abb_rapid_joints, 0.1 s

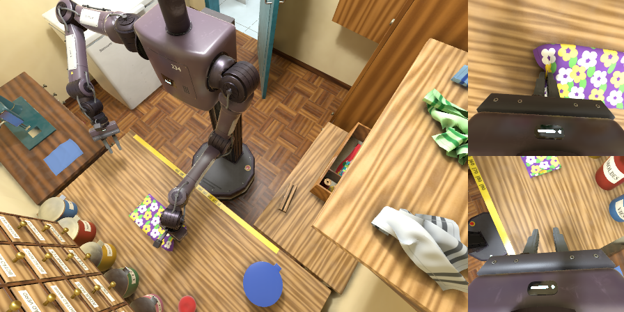R joints 88 86 -119 122 -30 -4 48, 418 -258 981, 37 41 -83, 89 -42 18, 29. L joints 13 -9 1 79 20 -73 -24, 577 191 863, 30 -4 -95, -5 -100 3, 4. Torso joints 861. Base. Camera 481 486 1879, -33 -25 -91, -54 84 -4
T_ROB_R: MoveAbsJ [87.7,86.3,-119.3,121.5,-30.4,-4.5,47.8], vmax, fine, tool0;
T_ROB_R: g_MoveTo 28.8;
T_ROB_L: MoveAbsJ [12.7,-8.5,1.3,79.1,20.4,-73.1,-23.8], vmax, fine, tool0;
T_ROB_L: g_MoveTo 4.3;
Set_torso [861.1];
Set_base [0.0,0.0,0.0];

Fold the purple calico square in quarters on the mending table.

T_ROB_L: MoveAbsJ [12.2,-7.4,-1.5,81.6,22.2,-74.7,-23.2], vmax, fine, tool0;
T_ROB_L: g_MoveTo 0.3;
Set_base [-0.1,0.2,0.0];
